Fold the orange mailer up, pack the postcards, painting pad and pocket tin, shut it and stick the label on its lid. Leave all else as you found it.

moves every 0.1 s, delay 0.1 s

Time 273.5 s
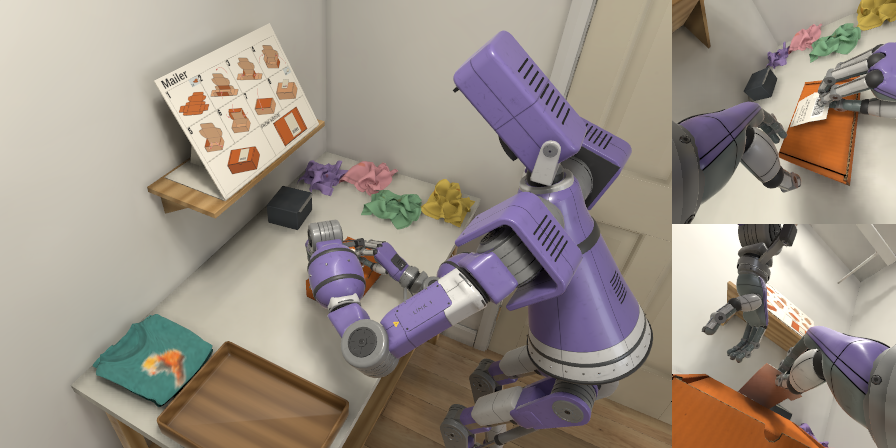C539 R516743508424537553469407521000t515543624i520553625m505554625r488549621e624739518 L493740493501600493521493403061t515491624i521415625m504416626r488415622e517703402

R505512497
R505513497
R504513497
hold
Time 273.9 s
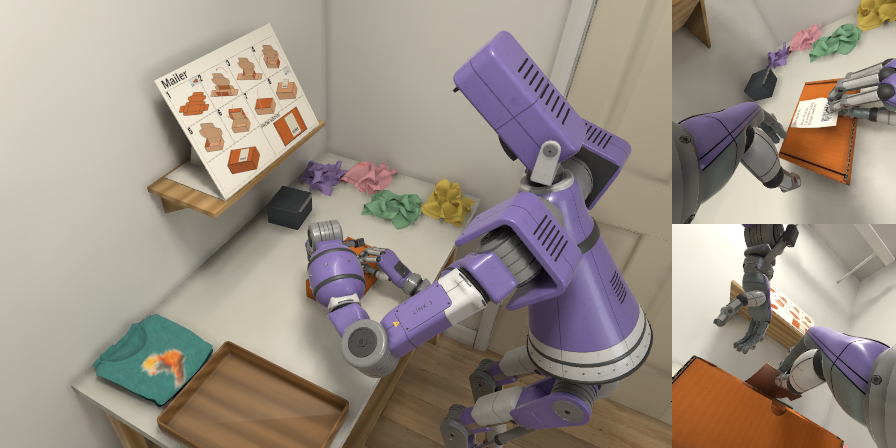C539 R518748507424537553470407521000t515543624i520553625m505554625r488549621e626740516 L493740493501600493521493402061t515491624i521415625m504416626r488415622e516702402

R501503499
R500500500
hold
L502501502
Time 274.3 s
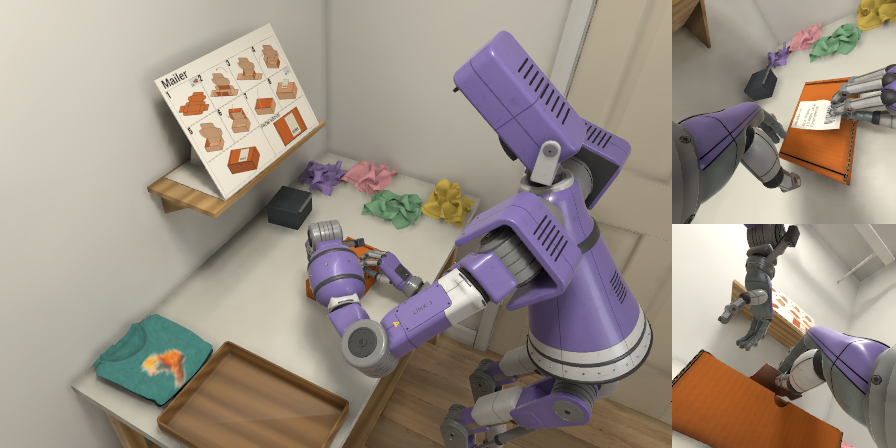C539 R519749506424537553469407521000t515543624i520553625m505554625r488549621e626740516 L493740493501600493521493402061t515491624i521415625m504416626r488415622e517702402

L514504511498502499500
L528508522496505499500
L535510527496506499500e498509527
L533511526496505500500
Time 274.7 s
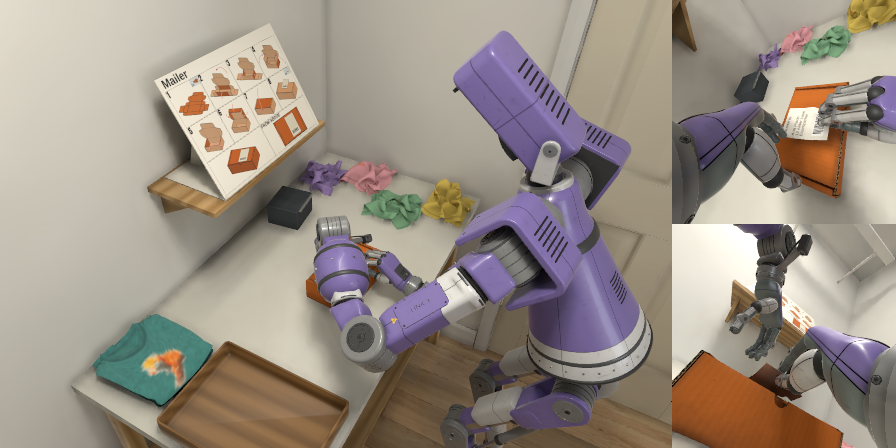C539 R519749506424537553469407521000t515543624i520553625m505554625r488549621e626740516 L501742498502599490517489402061t515491624i521415625m504416626r488415622e516705407

L525514519497504500500
L515516512
L506518505
L502517502
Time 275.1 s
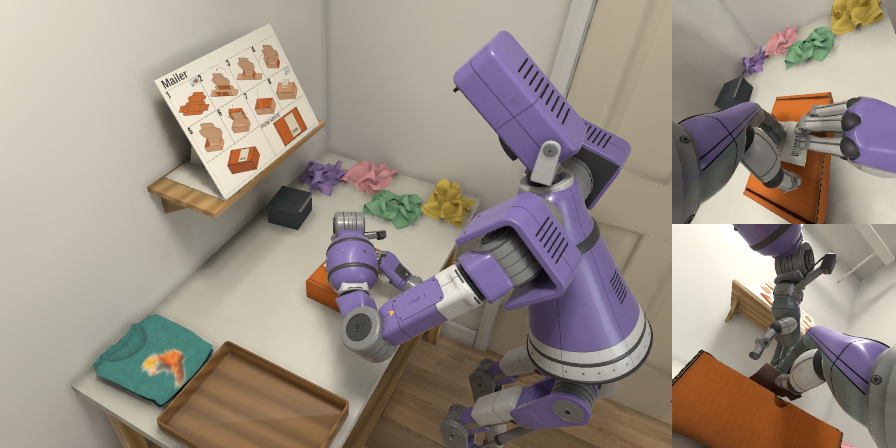C539 R519749506424537553469407521000t515543624i520553625m505554625r488549621e626740516 L510749505502599486512486402061t515491624i521415625m504416626r488415622e517709415

L500510500
Lm500499500
L500506498
Li500496500m500498500
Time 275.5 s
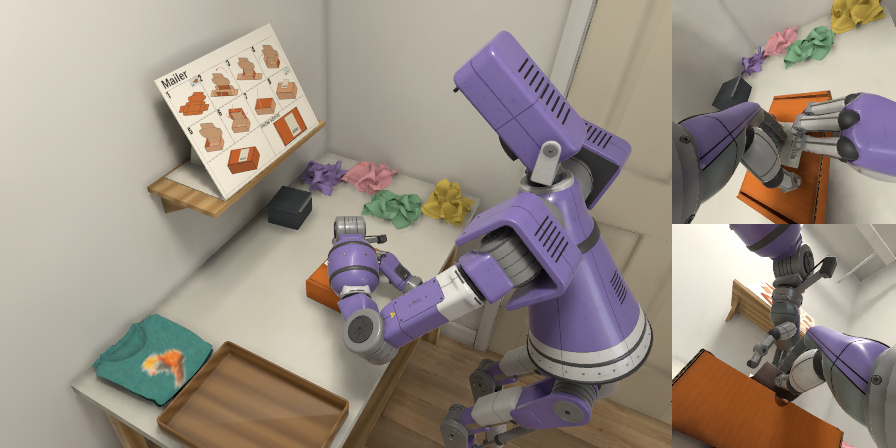C539 R519750506424538553469407521000t516542624i520553625m505553625r488551622e626740516 L510751506502599488512488402059t515491624i521418625m504417625r488415622e518710415

R500500500
Li500495501m500497501
Rr500496498
Li500495501
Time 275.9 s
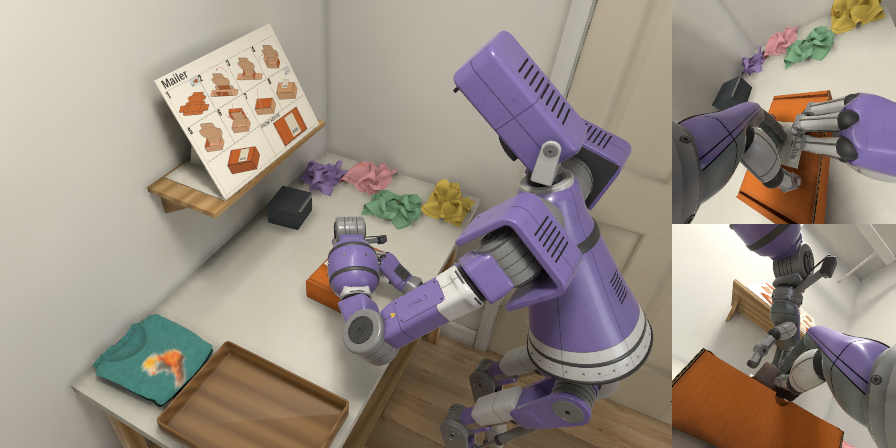C539 R519750506424537553469407521000t516542624i520553625m505553625r488551622e626740516 L510751506502599488512488401059t515491624i521418625m504416625r488415622e518710415

Rt501510497i500494498m500498499 L500506499i500494500
Rt500504498i500497499m500499499r501499499
R501498500t500500499i500501500m500501500r501501500 Li501493500m500498500
Rt500500499i500502500r500501500
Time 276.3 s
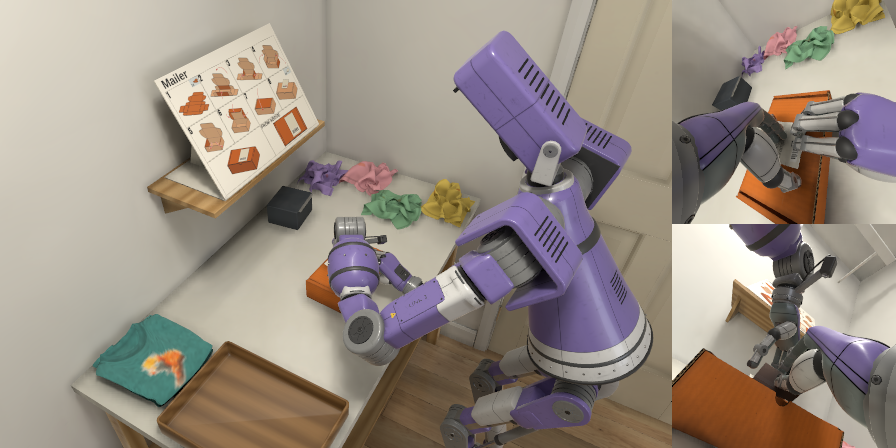C539 R519750506424537553469407521000t516540625i521552625m505553624r488551622e626740516 L510751506502599488512488402060t515491624i521418625m504416625r488415622e518710415

R501498500t500500499i500503500m500503500r500502500 Li500493500
Rt500500499i500503500m500503500r500503500 Li500493500
Rt499498499i500505500m500505500r500506500
Rt499495500i500507501m500506501r500508500 Li500493500m500498501
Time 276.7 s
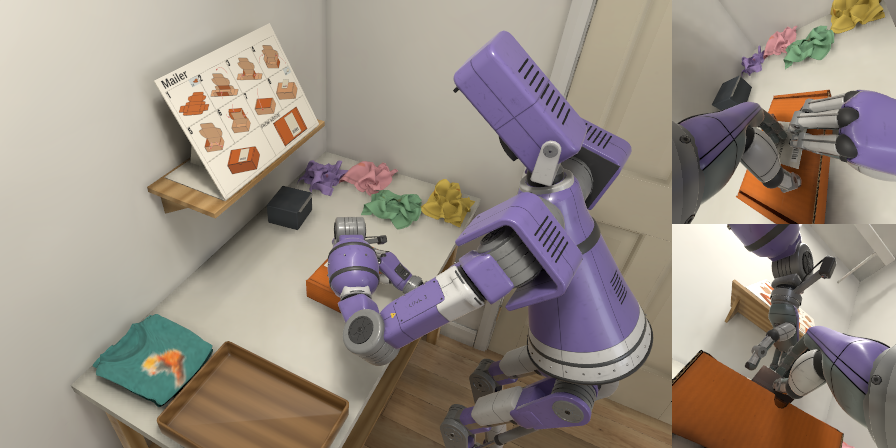C539 R519749506424537553470407521006t516535625i521556625m504556624r488554622e626740516 L510751506502599488512488402060t515491624i521417625m504415625r488415622e518710415

Rt499495500r500508500
Rt499496500i500503500
Li500493500
Rt499499499m500501500 Lm500499501
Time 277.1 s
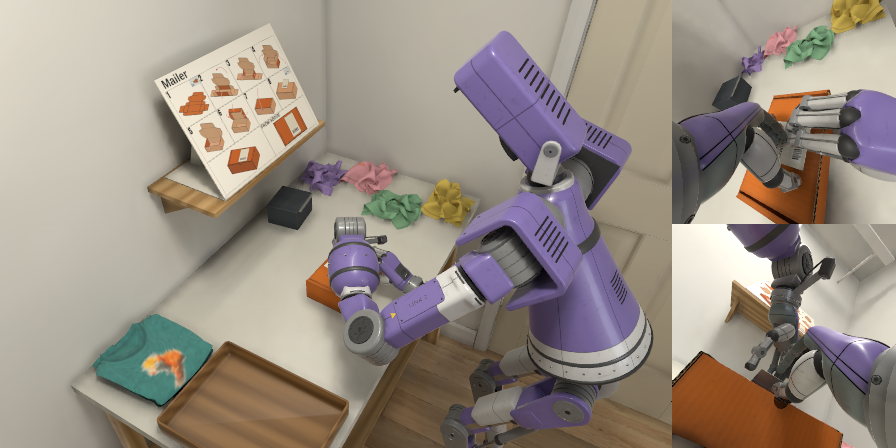C539 R519749506424537553470407521017t516530624i521562625m504561625r488563622e626740516 L510751506501599488512488402061t515491624i521416625m504415625r488415622e518710415

hold
R499499501t498501500
R500498500t498502500
R500498500
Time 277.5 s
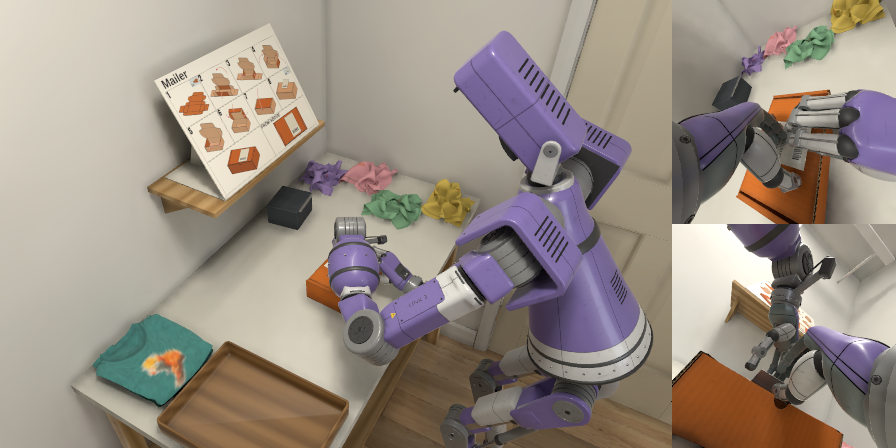C539 R519749506424537553470407521018t515529624i521562625m504562625r488563622e626740516 L510751506501599488512488402061t515491624i521415626m504415625r488415622e518710415

Rt498503500
R500499501
R500499500
R500499500t499503499
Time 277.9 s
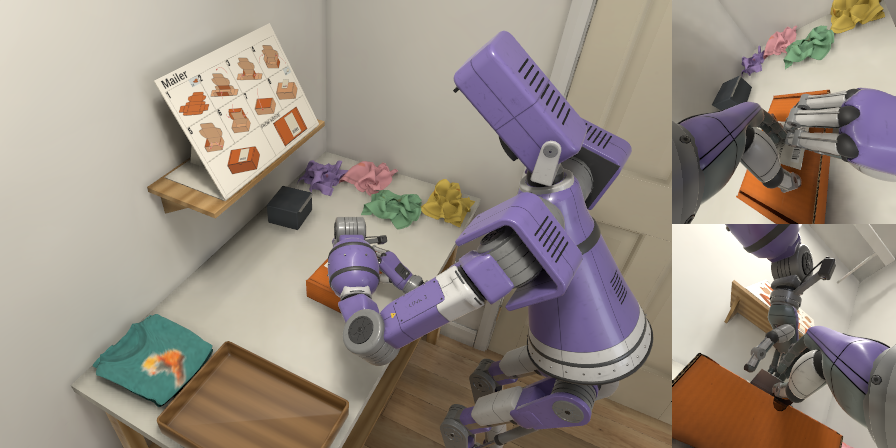C539 R519748506424537553470407521017t515530625i521562625m504562625r488563622e626740516 L510751506501599488512488402061t515491624i521415626m504415625r488415622e518710415

R500499500
Li500494499
R500499500
hold
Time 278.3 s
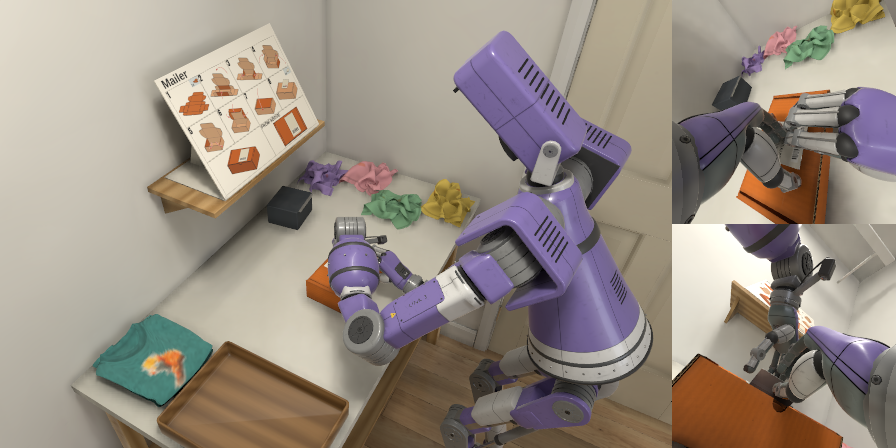C539 R519748506424537553470407521016t515531624i521562625m504562625r488563622e626740516 L510751506501599488512488402063t515491624i521411625m504416625r488415622e518710415

Li500503501m500498501
R501500500 Li500505501
R504500498t501500500 Li500506501
R508500495t501499500 Li500507500
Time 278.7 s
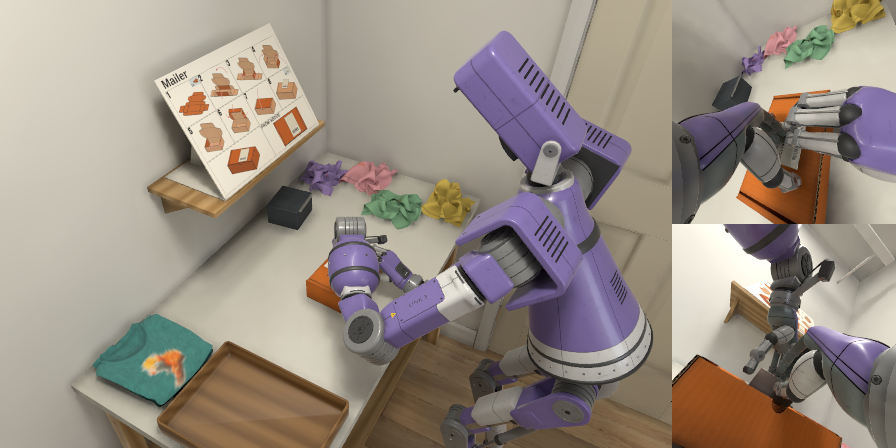C539 R519748506424537553470407521015t514533624i521562625m504562625r488563622e626740516 L510751506501599488512488402063t515491624i521411625m504416625r488415622e518710415

R510500493 Li500507500m500497501
R511500493 Li500508500
R511500493
R510500492 Li500501500m500497501
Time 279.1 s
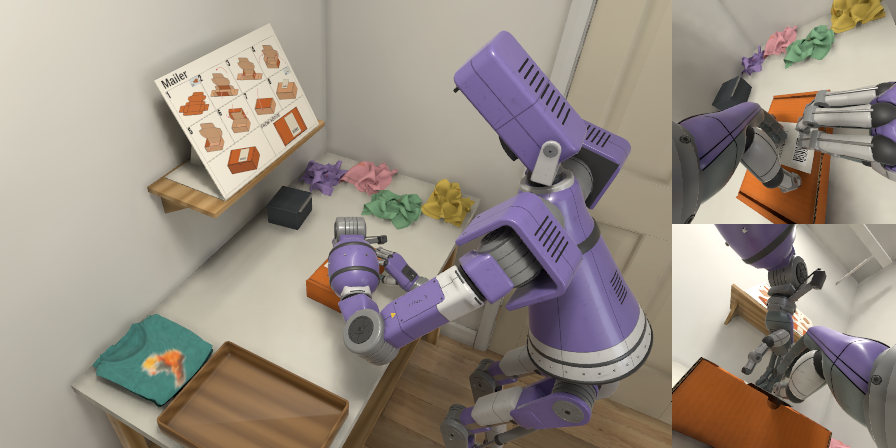C539 R523748503424537553469407521016t515532624i521562625m504562625r488563622e629740515 L510751506501599488512488402059t515491624i521418625m504416625r488415622e518710415

R506500495 Li500498500
Li500497500
R500500500 Lm500497501
Li500498500
R500500500
R504497499499500499500 Li500498500
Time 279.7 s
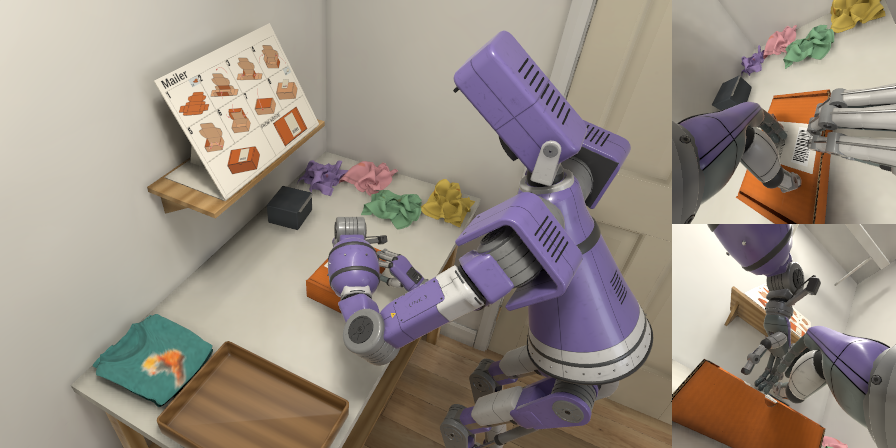C539 R526748502424537553469407521016t515532624i521562625m504562625r488563622e631741514 L510751506501599487512487402060t515491624i521417625m504416625r488415622e518710415

R509493498498500497500 Li500498500m500497501
R510491503495501493500
R507492510493501489500 Li500497500
R505492515491501487500 Lm500497501
